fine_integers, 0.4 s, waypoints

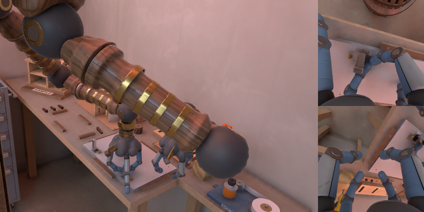R 553 -222 109, 11 22 -97, 28 93 24, 65, tips 0 -43 179, 43 0 179, 0 42 179, -43 0 179. L 446 -56 30, 0 0 -100, -87 49 0, 2, tips 0 10 162, 134 0 167, 0 -12 162, -133 0 167. Base. Camera -194 -890 822, 63 66 -41, 75 -66 10
55325,-22245,10932,4563,30076,3574,6546,0,-4276,17889,4263,-2,17853,9,4231,17881,-4270,19,17891,44625,-5590,2958,15864,-27101,-55,210,0,1018,16227,13430,2,16726,18,-1152,16247,-13337,6,16703,0,0,0

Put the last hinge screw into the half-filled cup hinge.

55329,-22243,10933,4562,30076,3575,6606,0,-4257,17883,4264,-2,17836,9,4262,17891,-4303,19,17902,44476,-5741,2895,15862,-27100,-53,0,0,947,16193,13856,2,16307,35,-924,16098,-13347,6,16693,3,-10,-1
